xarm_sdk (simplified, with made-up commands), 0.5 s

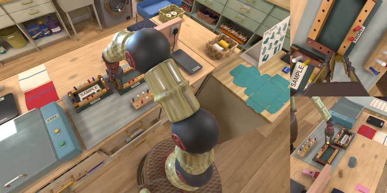R 602 231 65, 0 0 -100, -58 -82 0, 26. Camera 43 178 839, 49 -12 -86, -22 -97 0
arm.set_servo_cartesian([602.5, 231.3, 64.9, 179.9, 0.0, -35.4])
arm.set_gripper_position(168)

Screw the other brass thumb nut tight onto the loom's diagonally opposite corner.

arm.set_servo_cartesian([603.1, 233.7, 64.7, 180.1, 0.5, -77.2])
arm.set_gripper_position(116)
